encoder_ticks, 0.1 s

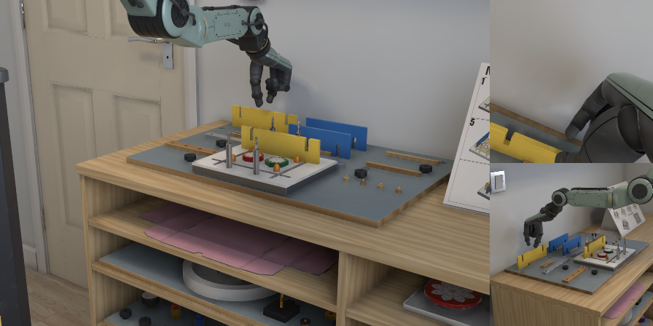R joints -18 36 52 -3 -47 19, 791 257 106, 4 17 -98, 100 6 5, 10, tips 19 35 148, 21 77 150, 8 53 89, -13 48 80. Torso joints 764. Base. Camera -442 -1012 495, 64 70 -31, 74 -68 0
1841,2459,2638,2019,1514,2263,10,19,35,148,21,77,150,8,53,89,-13,48,80,764,0,0,2048

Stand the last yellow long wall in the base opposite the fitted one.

1842,2456,2637,2018,1522,2264,10,19,35,148,20,77,149,8,53,89,-13,48,79,764,0,0,2048
